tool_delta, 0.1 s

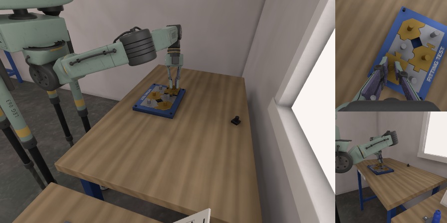R 50 396 804, 5 93 -37, -99 0 -14, 15. Base. Camera 461, 3 57 82, 100 -5 0

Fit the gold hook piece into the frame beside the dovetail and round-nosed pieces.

R499500500500500500485 B500500500
